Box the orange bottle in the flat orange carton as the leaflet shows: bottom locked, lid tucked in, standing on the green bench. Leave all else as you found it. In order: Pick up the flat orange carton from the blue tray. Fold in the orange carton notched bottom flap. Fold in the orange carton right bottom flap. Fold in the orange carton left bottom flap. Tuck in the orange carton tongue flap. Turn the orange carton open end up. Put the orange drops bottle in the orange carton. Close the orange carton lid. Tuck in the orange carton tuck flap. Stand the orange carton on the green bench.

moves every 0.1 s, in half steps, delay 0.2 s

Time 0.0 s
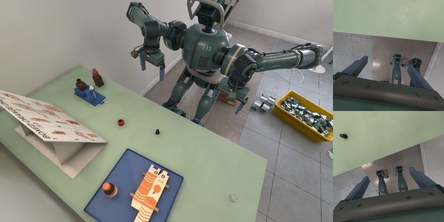C552 R490624407500600500423500564110e465580478 L574633367500600500423500564110e645580389

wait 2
L502500499500498500500
L505500496500496503500
L509498496501494504500
L512498493502492506500e518508507
L516500491500490507500e523510510
L517500492502490509500e527516510
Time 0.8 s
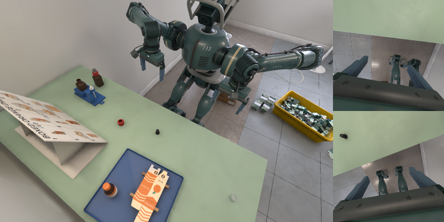C552 R490624407500600500423500564110e465580478 L575632366498600500422498562110e647581389

L518500491503488510500e530522510
L520502490502484513500e533526510
L520504490504484515500e533530510
L518506491506486515500e534536509
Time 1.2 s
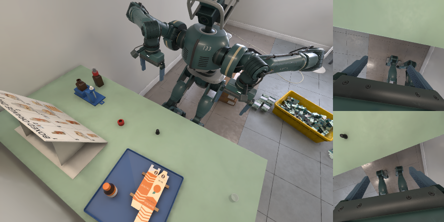C552 R490624407500600500423500564110e465580478 L578632365492600501418493557110e652584391

L514510492508484517500e532542506
L511512494508484517500e531546504
L505514496509486518500e528550504
L499514498510488520500e523554500
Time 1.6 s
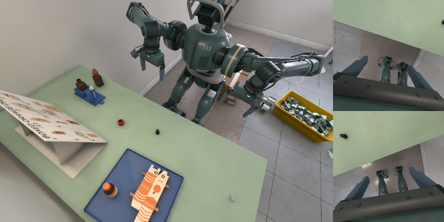C552 R490624407500600500423500564110e465580478 L582634362478598503413479545110e660593393

L491516502511490522500e519562496
L482516503511494522500
L476516505513496520500e506562488
L470512507512498519500e497560482
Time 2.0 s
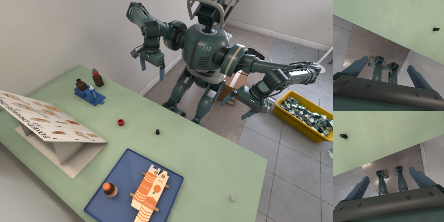C552 R490624407500600500423500564110e465580478 L582637362463593508414463534110e665605393

L466508508509500516500e490554477
L462506509508504514500e481552474
L459502508507506512500e474546469
L459498508504508509500e466544465
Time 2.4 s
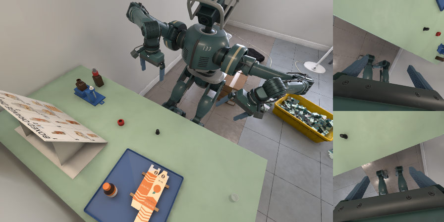C552 R490624407500600500423500564110e465580478 L576639363451586514419449529110e665618389

L457492510502510506500e464530465
L456490508500510503500e461512464
L456486511497512500500e455504464
L455482514494512499500e454500465
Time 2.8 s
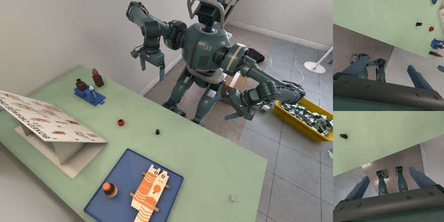C552 R490624407500600500423500564110e464580478 L566639366445581521426441532110e658627382

L455482514493512498500e453492468
L455480514489512496500e452484469
L456478515488512494500e450476470
Re501500502 L461476514486512491500e451468474
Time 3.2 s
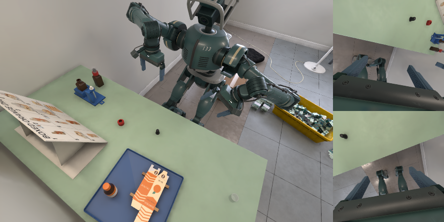C552 R490624407500600500423500564110e465580478 L557636368448582523428443540110e647627375

L465474514483510490500e454464479
L468474514483508490500e458460484
L471474512483506490500e459454488
L474474509480506490500e462450493
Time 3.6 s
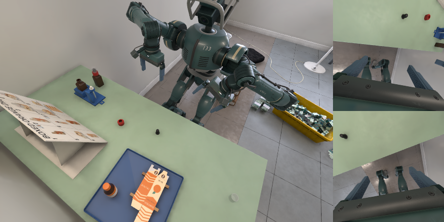C552 R490624407500600500423500564110e465579478 L548631371455587519429452552110e636620369

L479474508479504488500e466446498
L483474508479502488500e468448501
L485474504480500490500e474448505
L488474501481500492500e479450508
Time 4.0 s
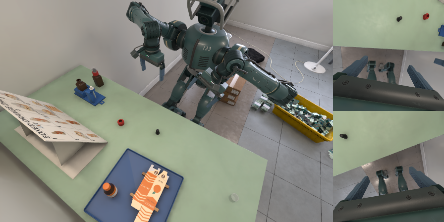C552 R490624407500600500423500564110e465580478 L541625374464593506428468562110e628609367

L493476500481498492500e483454510
L496478501481498492500e484456512
L496478501484498492500e487460512
L496480498485498494500e487466512
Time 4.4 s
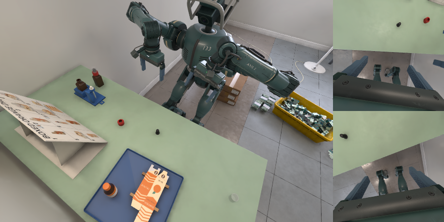C552 R490624407500600500423500564110e465580478 L539619374471595491426483565110e623598369

L498482497488496494500e491470512
L500484497489496496500e493474510
L500488500490498497500e496480508
L500492500493498498500e498486507
